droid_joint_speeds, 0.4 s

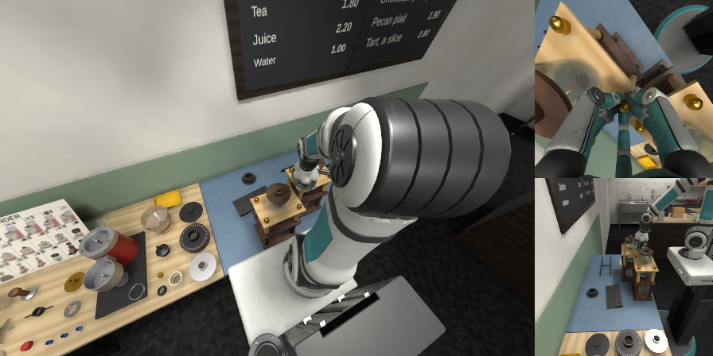R joints 29 -6 142 -9 33 -105, 363 -189 342, 12 -17 -98, 12 98 -15, 15, tips 0 -15 146, 15 -5 146, 9 13 146, -9 12 145, -14 -4 146. Torso joints 852. Base. Head -25 52. Camera 9 154 972, 56 -26 -79, -42 -91 0

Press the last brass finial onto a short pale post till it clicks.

[0.00, 0.00, 0.01, 0.00, -0.01, 0.01, 1.00, 0.000, 0.000, 0.000, 0.000, 0.000, 0.000, 0.001, -0.003, 0.000, -0.002, 0.002, 0.001, 0.000, 0.000, 0.000, 0.000, 0.000, 0.000, 0.000, 0.00, 0.00]
